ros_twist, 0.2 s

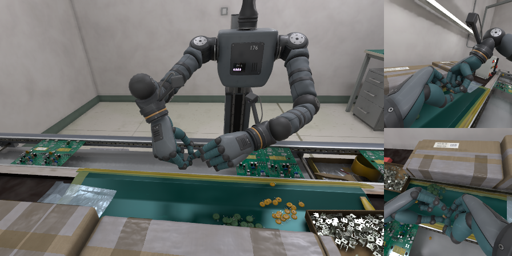R 548 -174 119, -32 58 -75, 90 -5 -43, 0, tips 17 37 107, 19 53 107, 7 45 63, -11 43 56, -22 41 51. L 555 -159 134, -7 -85 -53, -83 34 -43, 5, tips 14 -33 125, 16 -61 126, 7 -44 68, -9 -39 63, -21 -39 57. Camera 963 -113 447, -86 -12 -49, -12 99 -4

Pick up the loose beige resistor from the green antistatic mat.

right_twist: {linear: {x: 0.000, y: 0.000, z: 0.000}, angular: {x: 0.00, y: 0.00, z: 0.00}}
right_gripper: {position: 0.000}
right_thumb: {thumb_x: 0.000, thumb_y: 0.000, thumb_z: 0.000}
right_index: {index_x: 0.000, index_y: 0.000, index_z: 0.000}
right_middle: {middle_x: 0.000, middle_y: 0.000, middle_z: 0.000}
right_ring: {ring_x: 0.000, ring_y: 0.000, ring_z: 0.000}
right_little: {little_x: 0.000, little_y: 0.000, little_z: 0.000}
left_twist: {linear: {x: 0.000, y: 0.000, z: 0.000}, angular: {x: 0.00, y: 0.00, z: 0.00}}
left_gripper: {position: 0.004}
left_thumb: {thumb_x: 0.000, thumb_y: 0.000, thumb_z: 0.000}
left_index: {index_x: 0.000, index_y: 0.000, index_z: 0.000}
left_middle: {middle_x: 0.000, middle_y: 0.000, middle_z: 0.006}
left_ring: {ring_x: 0.001, ring_y: 0.002, ring_z: 0.012}
left_little: {little_x: 0.001, little_y: -0.003, little_z: 0.005}
